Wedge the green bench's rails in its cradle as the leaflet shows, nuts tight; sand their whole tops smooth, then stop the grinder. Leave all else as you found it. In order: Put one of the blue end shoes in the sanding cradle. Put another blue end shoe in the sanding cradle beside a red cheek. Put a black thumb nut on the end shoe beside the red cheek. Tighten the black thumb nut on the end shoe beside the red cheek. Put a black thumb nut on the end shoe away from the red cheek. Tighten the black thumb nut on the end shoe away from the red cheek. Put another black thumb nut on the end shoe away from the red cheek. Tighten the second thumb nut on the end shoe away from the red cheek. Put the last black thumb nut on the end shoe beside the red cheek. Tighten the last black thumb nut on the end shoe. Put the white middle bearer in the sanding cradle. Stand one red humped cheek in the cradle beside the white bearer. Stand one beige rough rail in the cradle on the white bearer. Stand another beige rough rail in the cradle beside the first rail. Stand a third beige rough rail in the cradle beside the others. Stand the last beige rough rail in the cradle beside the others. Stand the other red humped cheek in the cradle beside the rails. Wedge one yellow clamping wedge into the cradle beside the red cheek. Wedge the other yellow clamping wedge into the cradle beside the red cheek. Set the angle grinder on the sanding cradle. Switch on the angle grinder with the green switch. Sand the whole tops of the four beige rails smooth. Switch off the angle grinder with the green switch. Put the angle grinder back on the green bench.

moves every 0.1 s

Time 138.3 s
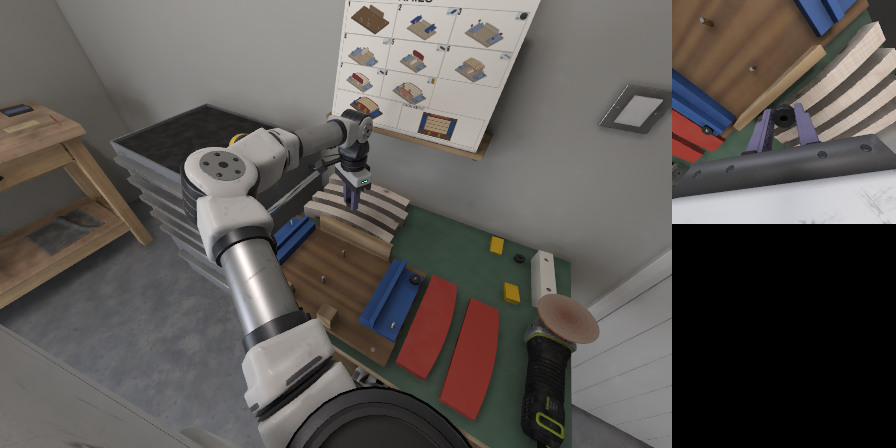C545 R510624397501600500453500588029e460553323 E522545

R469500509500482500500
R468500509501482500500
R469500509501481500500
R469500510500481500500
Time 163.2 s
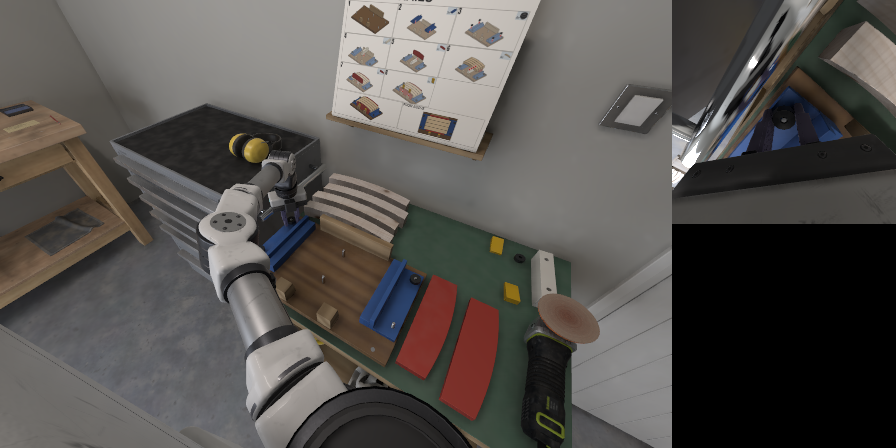C544 R462656412501600500596499526029e454581323 E522545

R501500501500512500500
hold
R500500500500497500500
R500500500500479500500
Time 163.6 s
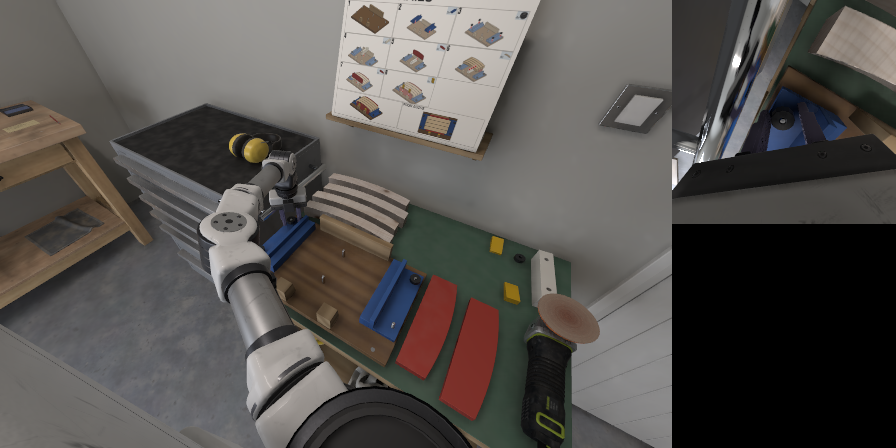C545 R462656412501600500599499517039e454581323 E522545

R500500500500459500500
R500500500500450500500
R500500500500449500500
R500500500500449500500e501494500
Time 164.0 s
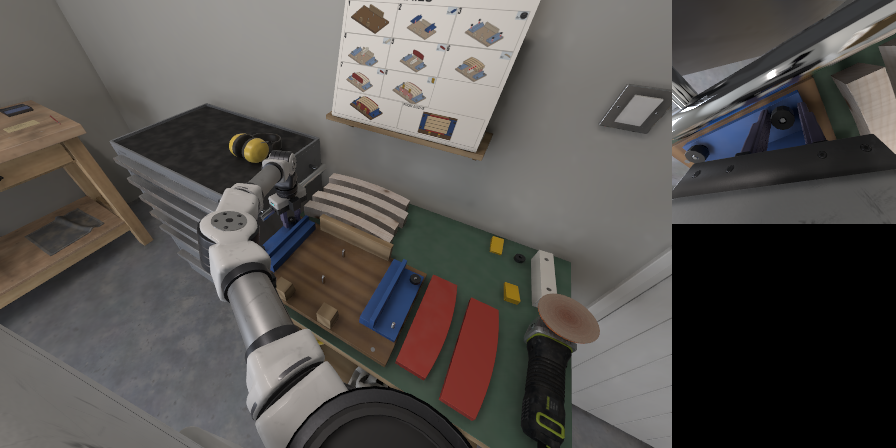C545 R462656412501600501566499575039e455581323 E522545

R500500500500448500500
R500500499500448500500
R500500500500449500500
R499500500500449500500
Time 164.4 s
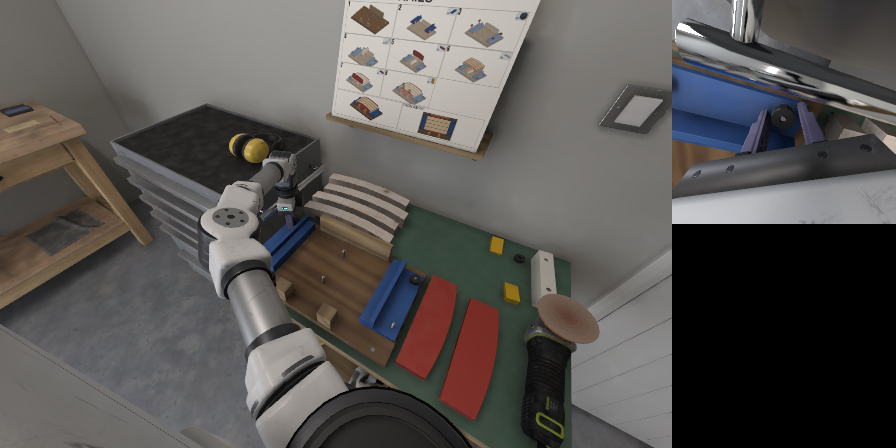C545 R462657412501600500494500600039e455579324 E522545

R500500500500448500500
R500500500500448500500
R500500500500449500500
R500500500500449500500
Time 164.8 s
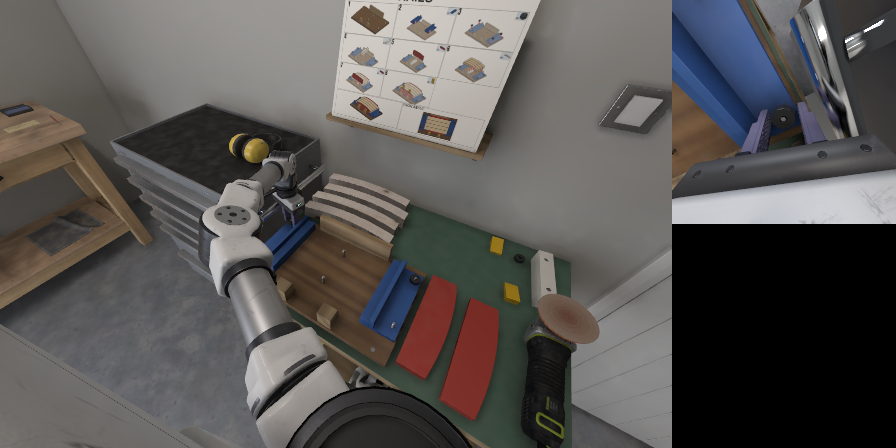C545 R462657412501600500426500568039e455578324 E522545

R501500500500449500500
R501500500500448500500
R500500500500448500500
R500500500500449500500
